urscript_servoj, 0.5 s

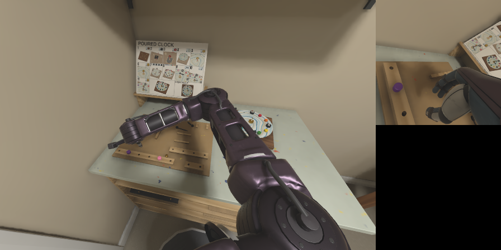R joints 89 31 -102 108 44 -82 98, 542 -68 81, 7 -2 -100, 97 -23 7, 26, tips 13 20 105, 20 58 105, 5 58 105, -8 33 55, -18 33 50. Torso joints 606. Base. Head -34 44. Camera 120 -48 531, 60 -40 -69, -56 -83 0
servoj([1.5567, 0.5417, -1.7803, 1.8868, 0.7645, -1.4308, 1.7131])
rq_move(174)
set_thumb([0.013, 0.020, 0.105])
set_index([0.020, 0.058, 0.105])
set_middle([0.005, 0.058, 0.105])
set_ring([-0.008, 0.033, 0.055])
set_little([-0.018, 0.033, 0.050])
set_torso([0.606])
set_base([0.000, 0.000, 0.0000])
set_head([-0.5910, 0.7603])

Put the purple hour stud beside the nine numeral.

servoj([1.5569, 0.2970, -1.8353, 1.6692, 0.7984, -1.4282, 1.8053])
rq_move(173)
set_thumb([0.013, 0.019, 0.105])
set_middle([0.005, 0.059, 0.105])
set_base([0.000, 0.000, -0.0001])
